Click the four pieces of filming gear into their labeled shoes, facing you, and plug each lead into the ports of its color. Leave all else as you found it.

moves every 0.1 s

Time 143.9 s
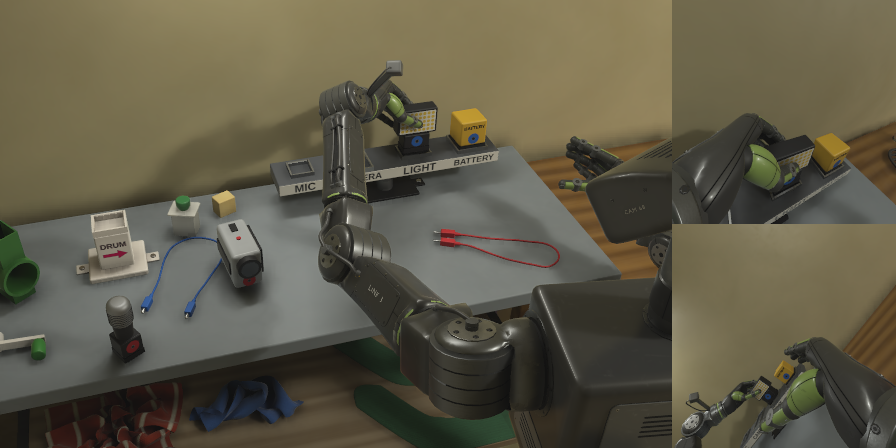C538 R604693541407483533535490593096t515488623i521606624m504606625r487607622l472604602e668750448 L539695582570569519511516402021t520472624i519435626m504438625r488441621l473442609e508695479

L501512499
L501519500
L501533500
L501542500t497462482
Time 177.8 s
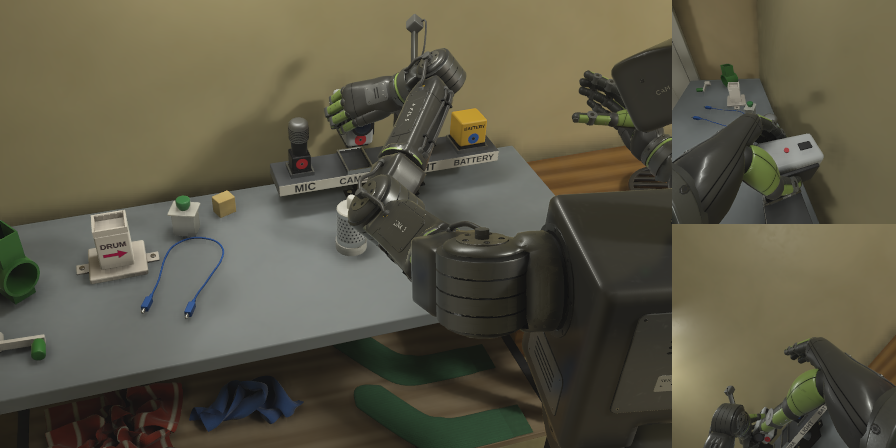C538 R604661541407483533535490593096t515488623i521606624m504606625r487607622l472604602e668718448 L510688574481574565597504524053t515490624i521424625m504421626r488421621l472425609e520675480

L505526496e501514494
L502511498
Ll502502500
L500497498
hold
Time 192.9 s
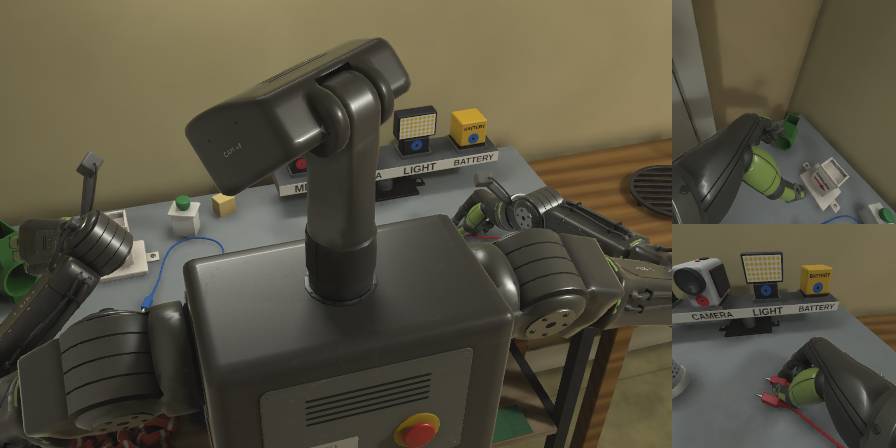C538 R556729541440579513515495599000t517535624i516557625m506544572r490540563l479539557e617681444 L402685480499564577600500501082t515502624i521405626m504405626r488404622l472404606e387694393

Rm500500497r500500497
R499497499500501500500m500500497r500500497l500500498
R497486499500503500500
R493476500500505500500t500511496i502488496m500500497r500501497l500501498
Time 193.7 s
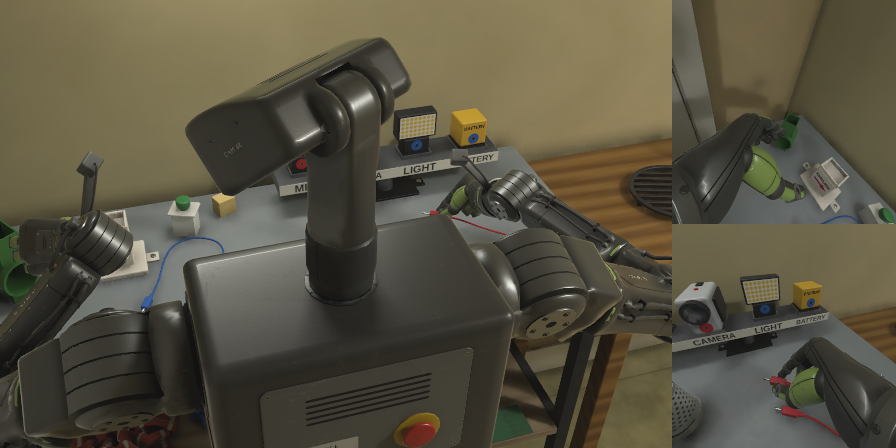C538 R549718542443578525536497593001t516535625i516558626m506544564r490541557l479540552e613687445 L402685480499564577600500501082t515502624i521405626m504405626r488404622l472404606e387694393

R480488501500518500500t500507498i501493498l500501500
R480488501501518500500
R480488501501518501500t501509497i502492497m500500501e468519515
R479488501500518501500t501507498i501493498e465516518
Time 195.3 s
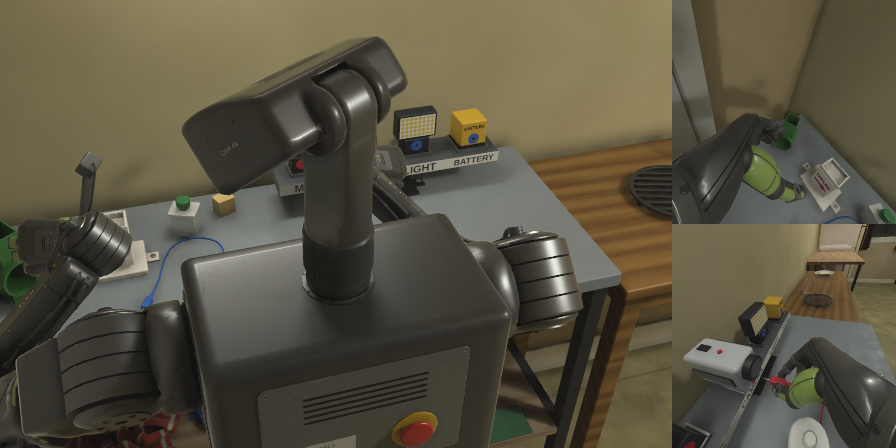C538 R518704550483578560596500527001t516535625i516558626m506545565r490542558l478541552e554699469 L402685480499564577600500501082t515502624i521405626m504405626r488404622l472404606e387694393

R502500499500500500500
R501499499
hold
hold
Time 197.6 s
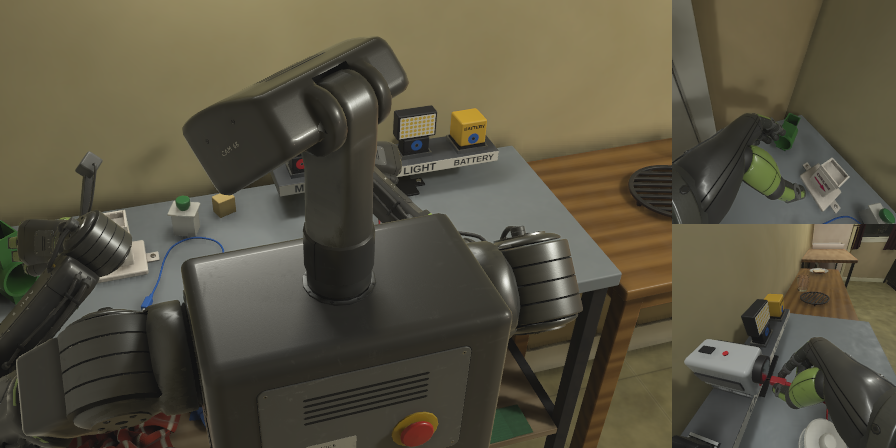C538 R517706554486580558598501522001t516535625i516558626m506545565r490542558l478541552e550697471 L402685480499564577600500501082t515502624i521405626m504405626r488404622l472404606e387693393

R497500507e498494504
hold
Rt502507498i501491497
Rt503508498i502490496m500500499r500500499
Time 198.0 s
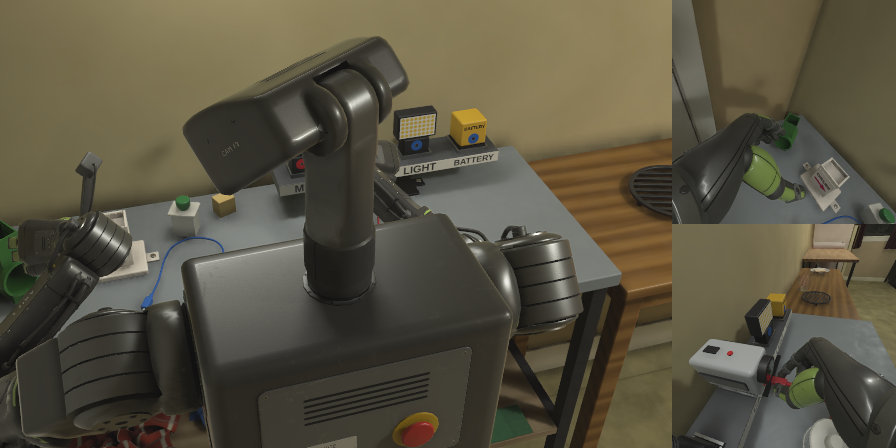C538 R516706555486580558597501522001t515535624i516558626m506545565r490542558l478541552e549695472 L402685480499564577600500501082t515502624i521405626m504405626r488404622l472404606e387693393

Rt503510498i502488496l500500499
R500499501t503512497i502488496r500501498
Rt503514496i502487495m500500499
Rt504515495i503485494
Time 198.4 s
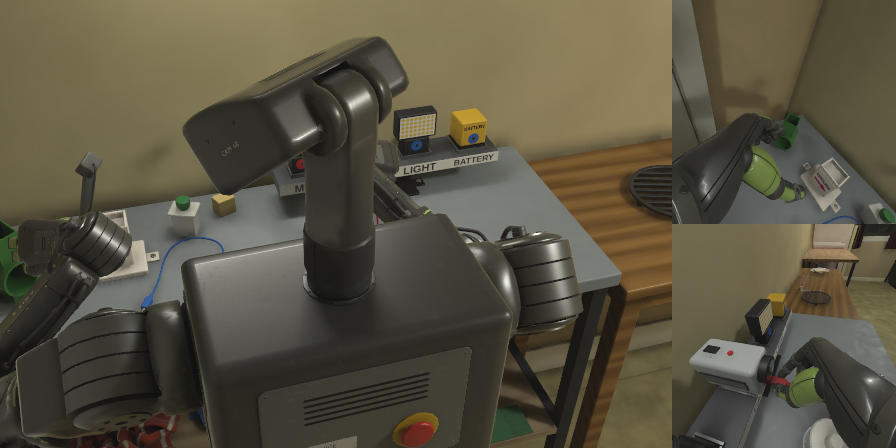C538 R516706555486580558597501522001t515535625i516557625m506545564r490543556l478541551e549695472 L402685480499564577600500501082t515502624i521405626m504405626r488404622l472404606e387693393

Rt504518493i503482492
Rt506530487i506472486r500500501
R500499501t507536482i508466480
R499499502r499500500
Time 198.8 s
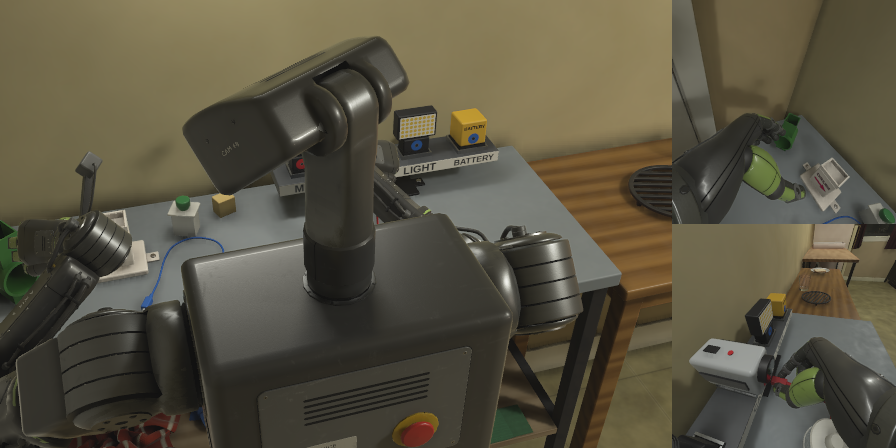C538 R516706556486580558597501522000t515536624i516557625m506545563r490543557l478541551e549695472 L402685480499564577600500501082t515502624i521405626m504405626r488404622l472404606e387693393

R499499504i508466480r500500499
R498499506t507536482m500500499
R497500507
R496500507
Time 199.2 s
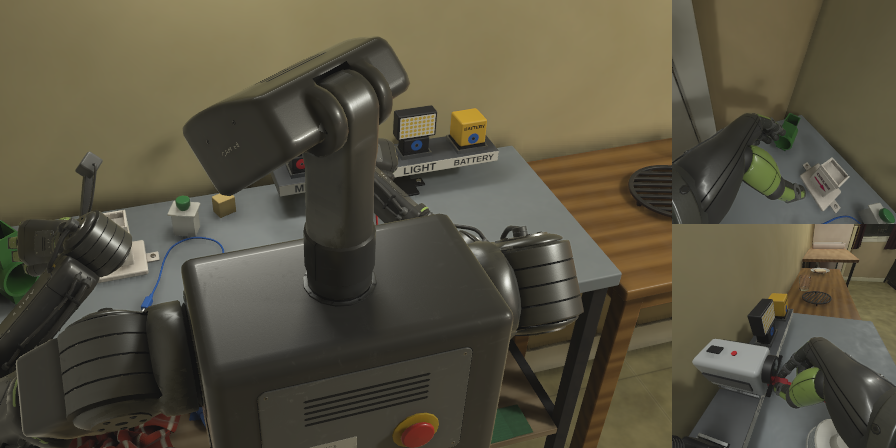C538 R515706557486580558598501522000t515537624i516557625m506545563r490543556l478541551e548694473 L402685480499564577600500501082t515502624i521405626m504405626r488404622l472404606e387693393

R495500509
R495501510
R494501511t506536481i507465480
R494502510
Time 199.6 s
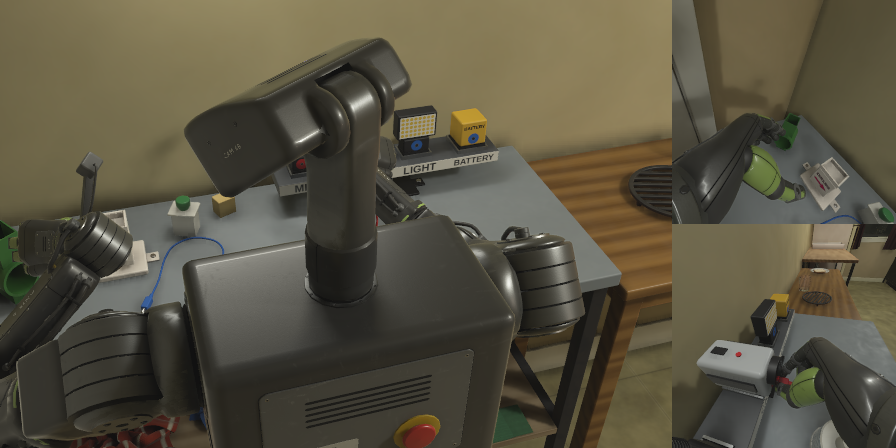C538 R515706559487580558598501521000t512538624i516558625m506545563r490543556l478541551e546693473 L402685480499564577600500501082t515502624i521405626m504405626r488404622l472404606e387693393

R495502509
R498502506
R501501504
R502501501
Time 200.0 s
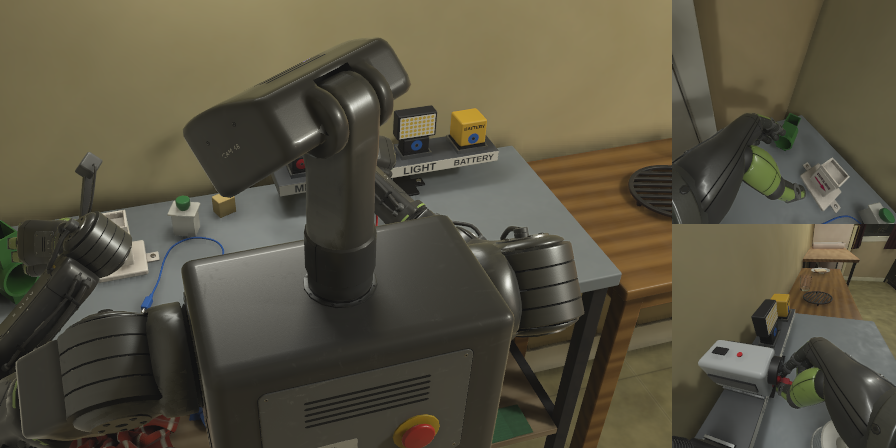C538 R515706559486580558598501522000t512538624i516558626m506545563r490543556l478541551e546693473 L402685480499564577600500501082t515502624i521405626m504405626r488404622l472404606e387693393

R503500500
R502500500
hold
hold
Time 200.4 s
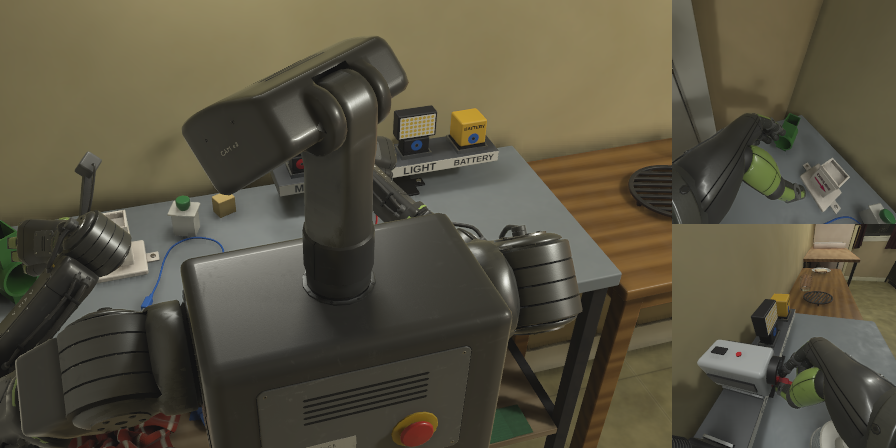C538 R515706558486580558597501522000t513538624i516558626m506545563r490543556l478541551e547694473 L402685480499564577600500502082t515502624i521405626m504405626r488404622l472404606e387693393

hold
hold
hold
hold
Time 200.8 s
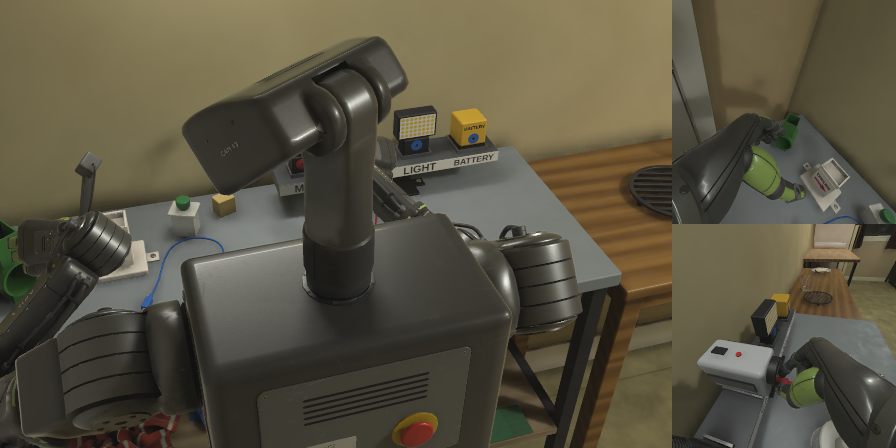C538 R515706558486580558597501522000t513538624i516558626m506545563r490543556l478541551e547694473 L402685480499564577600500501082t515502624i521405626m504405626r488404622l472404606e387693393

hold
hold
hold
hold
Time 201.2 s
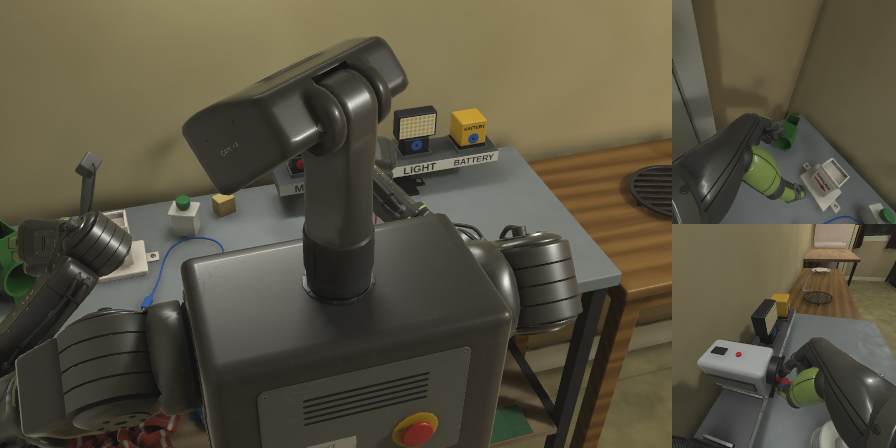C538 R515706558486580558597501522000t513538624i516558626m506545563r490543556l478541551e547694473 L402685480499564577600500501082t515502624i521405626m504405626r488404622l472404606e387693393

Rt506535482
hold
hold
hold
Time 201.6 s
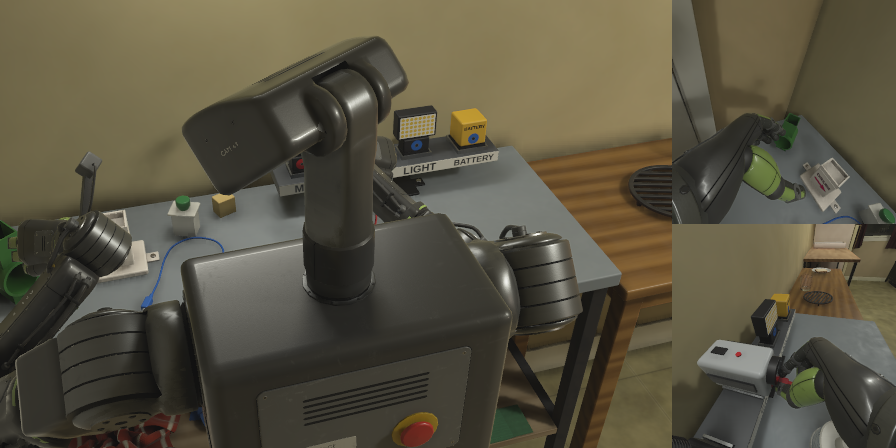C538 R515706558486580558597501522000t513538624i516558626m506545563r490543556l478541551e547694473 L402685480499564577600500501082t515502624i521405626m504405626r488404622l472404606e387693393

hold
hold
hold
hold
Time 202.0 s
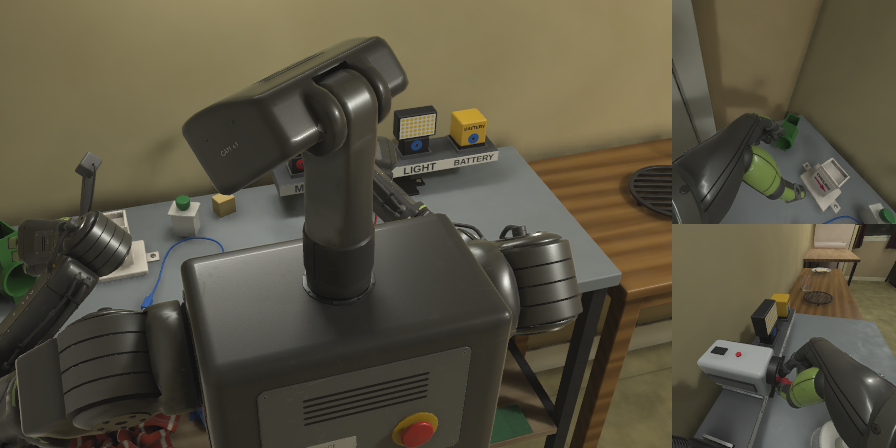C538 R515706558486580558597501522000t513538624i516558626m506545563r490543556l478541551e547694473 L402685480499564577600500501082t515502624i521405626m504405626r488404622l472404606e387693393

hold
hold
hold
hold
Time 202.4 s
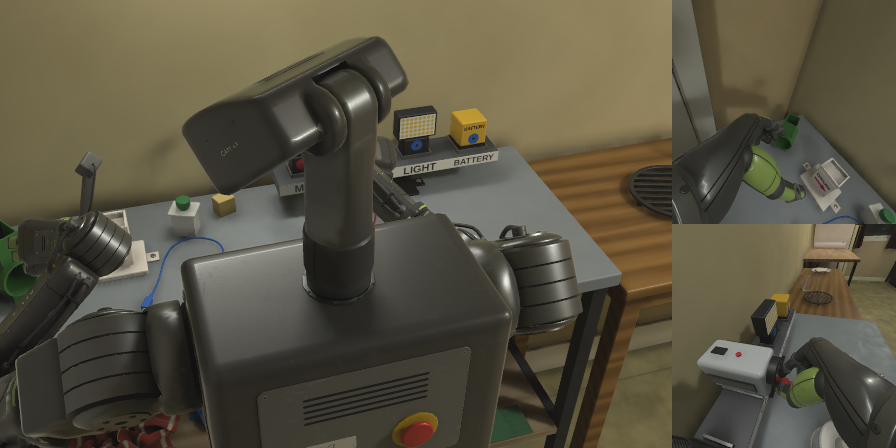C538 R515706558486580558597501522000t513538624i516558626m506545563r490543556l478541551e547694473 L402685480499564577600500501082t515502624i521405626m504405626r488404622l472404606e387693393

hold
hold
hold
hold
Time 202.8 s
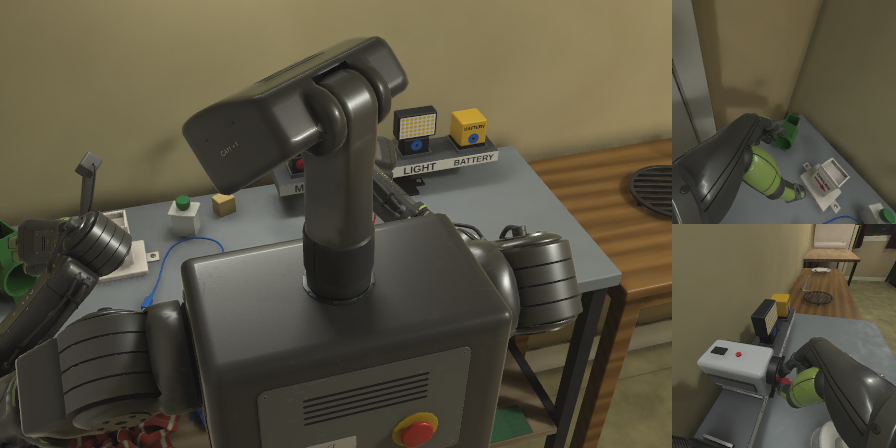C538 R515706558486580558597501522000t513538624i516558626m506545563r490543556l478541551e547694473 L402685480499564577600500501082t515502624i521405626m504405626r488404622l472404606e387693393

Rt505535481
hold
Lt500502500i499497500m500511498r500505500
Lt500505500i497494499m500530488r500525495l501514504
Lt500508499i495492498m501545467r501548475l505542498
Lt500508499i496493498m502537456r502547452l507556473
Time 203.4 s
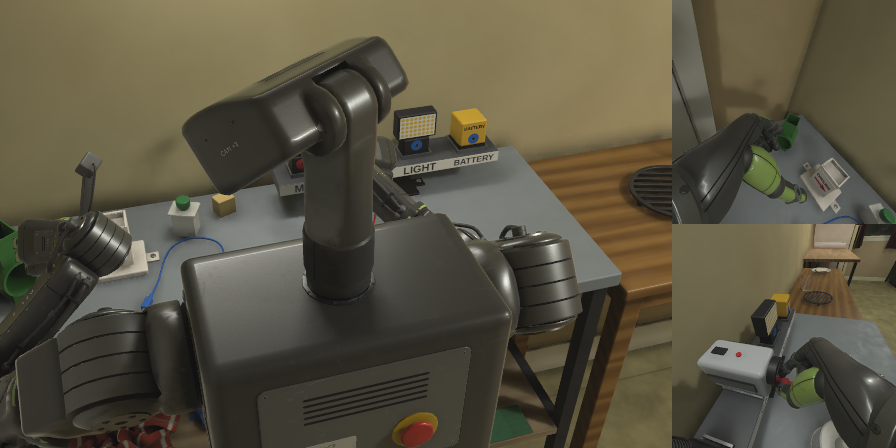C538 R515706558486580558597501522000t512538624i516558626m506545563r490543556l478541551e547694473 L402685480499564577600500501073t515507624i518399625m505439610r487434614l474424610e387693393

Lm501518469r503526457l505538454
Li499498500r501506473l502513461
Lm501501494l500499483
Lm501500495r500500495l500499493
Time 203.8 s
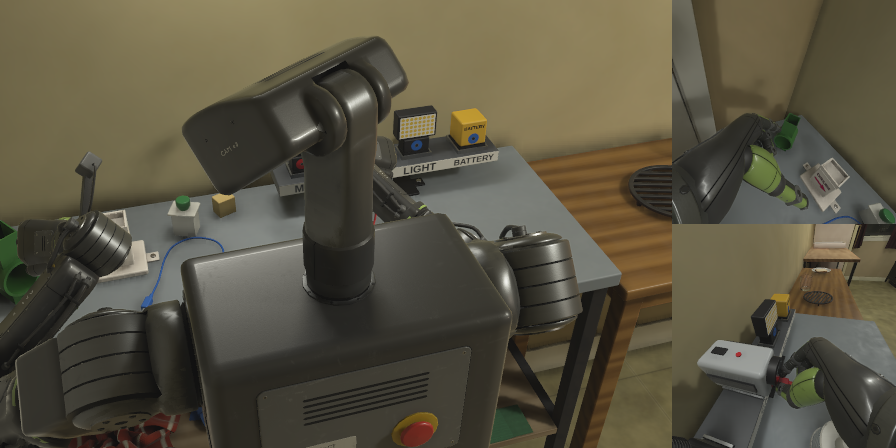C538 R515706558486580558597501522000t512538624i516558626m506545563r490543556l478541551e547694473 L402685480499564577600500501072t515512623i516394624m506457578r490460568l479462564e387693393

Ll500499497
Lm500500498l500499497
R502500500t503522491i504477490 L502498504500501500500t500491502i500514502
Rt500504499i500496499 L504497516500502500500t500488502i500517502
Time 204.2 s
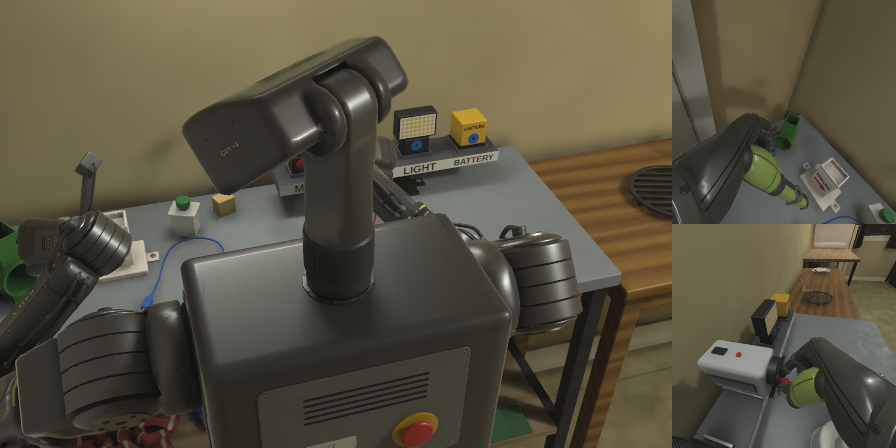C538 R515706558486580559597501522000t512538624i516558626m506545563r490543556l478541551e547694473 L402685481499564577600500501068t515510624i515398625m506457574r490460566l478461560e387693393

Rt500498500i500502500 L508496530499505500500t500487501i500514501l501500500
R502500499t500497500i500504500 L513494542499507499500t500490500i500511500
R502498497t501492500i500507500m500500502r500499501l500499501 L518493547499509499500t500491500i500511500e512496537
R503495494t502480499i500519499r500498504l500499504 L523491547499511499500t500490500i500510500
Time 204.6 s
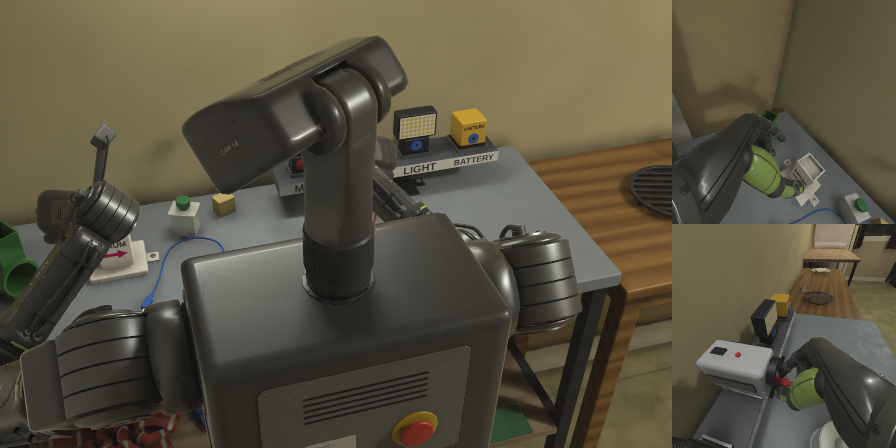C538 R515706558486580558597501522006t512533624i516562626m506545563r490543556l478541551e548694473 L407683497508565575600499491043t515495625i516418626m506457574r490460566l479461560e392693406

R503490488500499500500t502483500i499515500m500499507l500499503 L526490545499513499500t500491500i500511500
R501485480500496500500t502490500i500508500m500500506r500499507l501499506 L530489542499514499500t500492500i500512500
R498483476501491500500i500501500m500500506l501499504 L533489540498515499500t500491500i500513500
R492488479501486500500m500499505r500500504l501499504 L534489540498515499500t500491500i500513500e516488532
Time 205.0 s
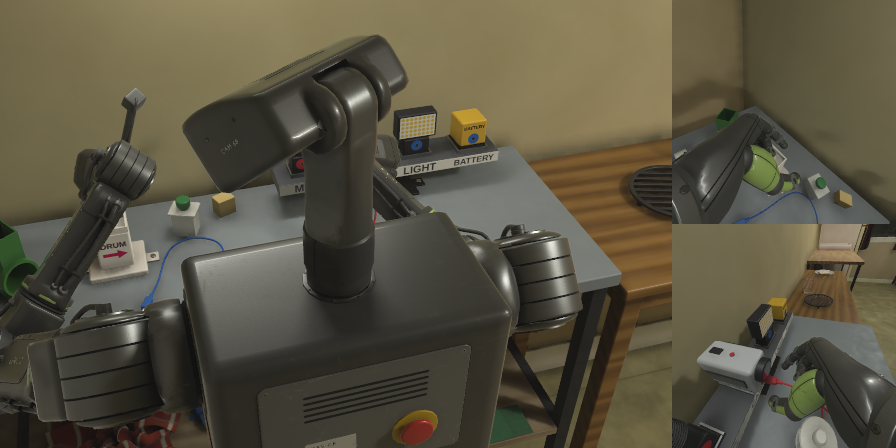C538 R515700551482579558596501529029t515517624i515576626m506545570r490540564l478539558e552696471 L420680516523567570596497472024t515484625i516432626m506457574r490460566l479461560e399690422

R487493482500482499500r500500502 L534489540499515499500t500490499i500507499e517485531
R484496485500481499500t500501500 L533489540499515498500t500488499i500506499e519485530
R483496486500480500500e514503497 L534489540499515498500t500488500i500503500e521483530
R484497486500480500500e515503497 L534490540498515499500t500496500i500502500
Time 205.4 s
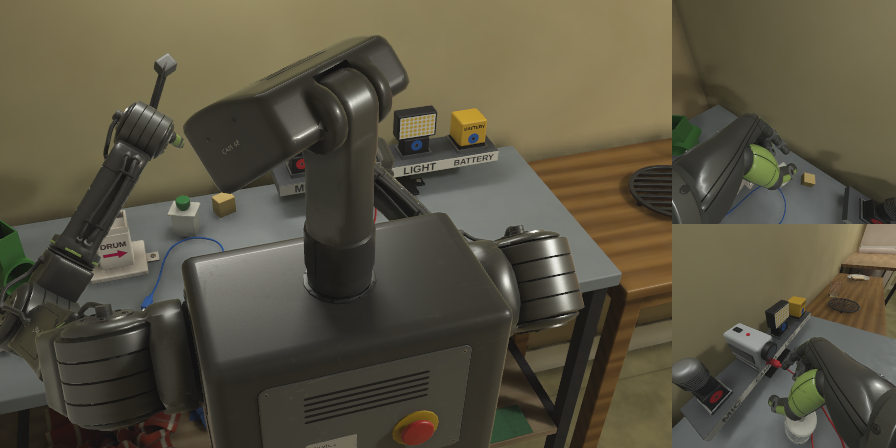C538 R509699545469580552586500551027t515517624i515576625m506543574r490540566l479539559e558699469 L433676532538568563588494454008t515472624i516441625m506457574r490460566l479461560e406683435

R484496486501481500500e513503496 L534489540499514499500t501489496i503514495m500500498r500499498l500500498
R483496486501481500500 L535489539499515498500t500497499i501503499m500499500r500499500l500500499
R483496486500481499500 L537489536498516498500t501486496i502512496m500500499r500500499l500500499
R483497486500480499500 L540489530498516498500t502476490i503520489m500500497r500500497l500500497
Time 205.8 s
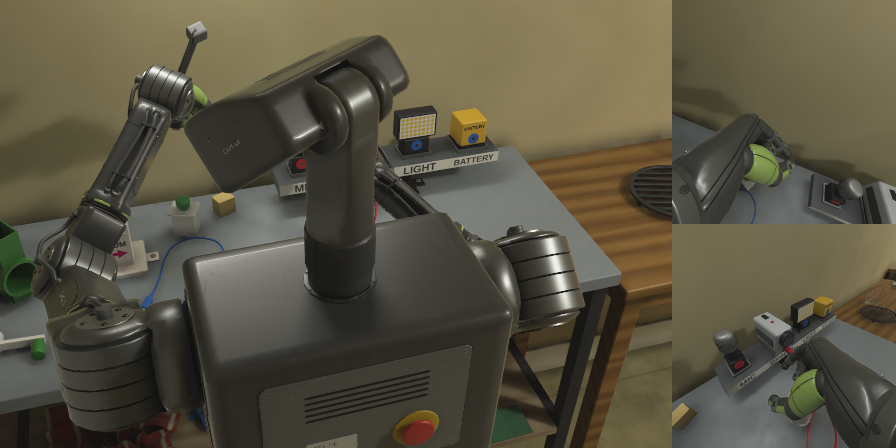C538 R500697538455580541566499575027t515517624i515576625m506543574r490540566l479539559e563700467 L450671551554569549574490433000t516462623i518449623m506456573r490460565l479461559e418673447

R483496486500480500500 L541489520499515498500t499504502i498493502m500500501r500500501l500500501
R484496486501481500500 L534491506499512499500t499504502
R483496486501481500500 L524493497500508499500t500504502i498492502r500500502
R482497486500481500500e509496501 L510496495
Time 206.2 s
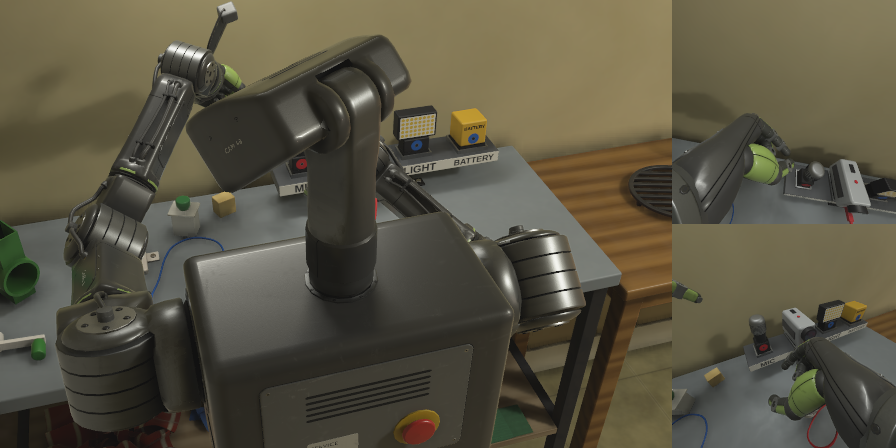C538 R493696532445579527541498591027t515517624i515576625m506543574r490540566l479539559e566700466 L465668555563569537560488421000t515464624i516443625m506456574r490460566l478461560e426667452

R481498486500480499500e509495502 L502498497500501500500
R481499486500480499500e507497502
R482501486500481500500e505498502
R482502487501481500500
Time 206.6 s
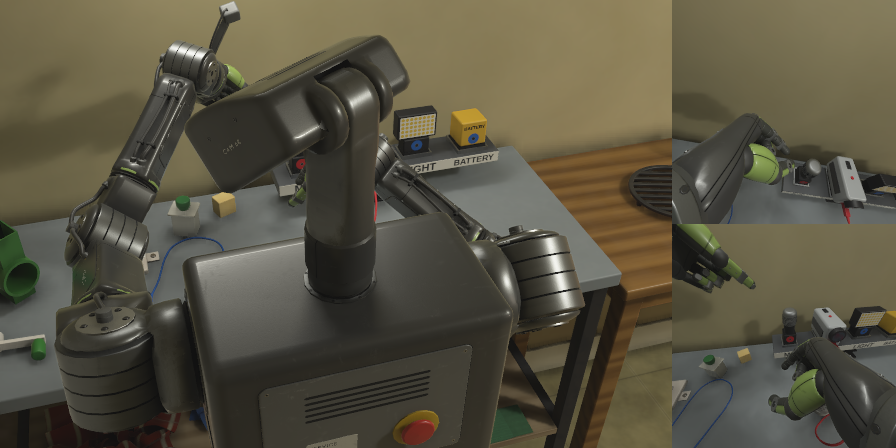C538 R485696527441580512516497599027t515517624i515576625m506543574r490540566l479539559e569699467 L466668555563569536560488421000t515464624i516442625m506456574r490460566l478461560e426667452

R482502487501481500500
R482503486500481500500
R482505486500480499500
R481507486501480499500
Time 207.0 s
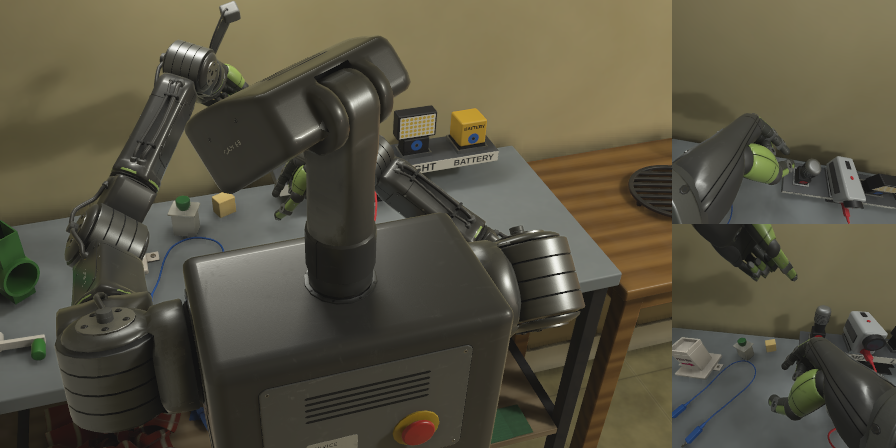C538 R477698520441580493484496599027t515517624i515576625m506543574r490540566l479539559e570698468 L466668555563569536560488421000t515464624i516442625m506456574r490460566l478461560e426667452

R481508487501481500500
R481509486500481500500
R481510486500481500500
R481511486500481500500
